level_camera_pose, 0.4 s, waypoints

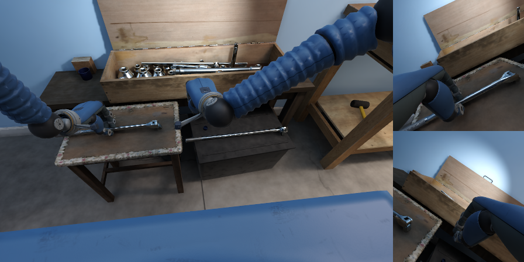R -8 569 591, -7 92 39, -19 -39 90, 0, tips 27 65 198, 37 85 200, 7 87 199, -22 85 194. L -402 663 547, 13 98 17, 13 15 -98, 10, tips 27 -56 198, 36 -91 200, 7 -92 199, -22 -93 193. Camera 1238, 0 78 63, 100 0 0
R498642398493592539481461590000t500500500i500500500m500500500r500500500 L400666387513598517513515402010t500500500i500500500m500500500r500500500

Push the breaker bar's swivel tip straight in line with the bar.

R471640395493597523471476593000t500503499i500497499 L399666387512598517513515402000t504465486i499521492m501509496r500504499
